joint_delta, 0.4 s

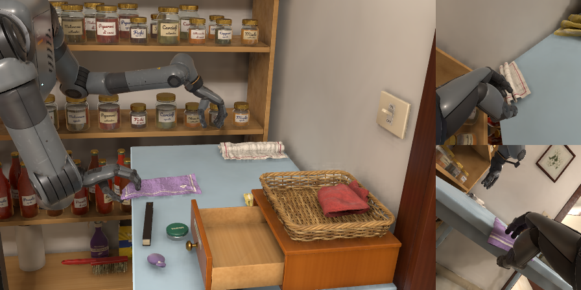R joints 21 4 -109 72 -55 -98 120, 305 123 -7, 68 2 -73, 73 4 68, 54, tips 17 12 124, 27 82 125, 6 82 124, -16 82 121. L joints 9 41 -13 105 25 -69 30, 586 344 126, -1 -1 -100, -99 -11 1, 31, tips 17 -23 123, 26 -70 125, 6 -71 124, -15 -71 121. Torso joints 689. Base. Camera 342 -1144 630, 17 92 -36, 99 -16 4

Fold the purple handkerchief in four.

R499504530484482531501498t500502500i500498500m500498500r500498500 L499500500500500500500499t500500500i500500500m500500500r500500500 B500500500
